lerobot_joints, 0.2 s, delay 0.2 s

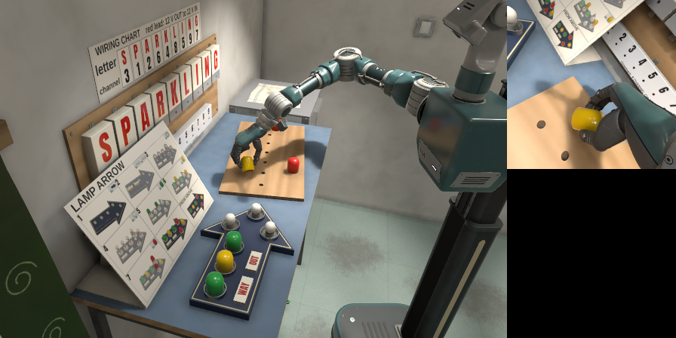R joints 93 64 -108 103 67 -42 37, 576 -249 65, 0 3 -100, 97 24 1, 34, tips 15 22 124, 23 71 126, 5 70 126, -10 43 56, -22 42 51. Torso joints 701. Base. Camera 600 836 758, -4 -83 -55, -100 2 3
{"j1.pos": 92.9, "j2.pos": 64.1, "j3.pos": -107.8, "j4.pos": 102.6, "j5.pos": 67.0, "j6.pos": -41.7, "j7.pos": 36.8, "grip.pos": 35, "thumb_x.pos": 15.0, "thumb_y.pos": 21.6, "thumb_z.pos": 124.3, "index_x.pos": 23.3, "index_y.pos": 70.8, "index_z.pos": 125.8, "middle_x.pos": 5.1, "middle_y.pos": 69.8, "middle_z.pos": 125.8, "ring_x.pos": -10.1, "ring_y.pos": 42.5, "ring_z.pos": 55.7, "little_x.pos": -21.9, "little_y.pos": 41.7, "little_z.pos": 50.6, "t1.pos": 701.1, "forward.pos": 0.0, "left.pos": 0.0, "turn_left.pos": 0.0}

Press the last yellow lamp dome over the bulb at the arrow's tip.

{"j1.pos": 93.0, "j2.pos": 58.5, "j3.pos": -109.0, "j4.pos": 108.4, "j5.pos": 45.5, "j6.pos": -57.3, "j7.pos": 49.3, "grip.pos": 20, "thumb_x.pos": 20.0, "thumb_y.pos": 64.0, "thumb_z.pos": 106.3, "index_x.pos": 20.7, "index_y.pos": 46.0, "index_z.pos": 117.8, "middle_x.pos": 5.1, "middle_y.pos": 46.9, "middle_z.pos": 116.4, "ring_x.pos": -10.6, "ring_y.pos": 42.1, "ring_z.pos": 56.2, "little_x.pos": -21.1, "little_y.pos": 40.9, "little_z.pos": 51.2, "t1.pos": 701.1, "forward.pos": 0.0, "left.pos": 0.1, "turn_left.pos": 0.0}
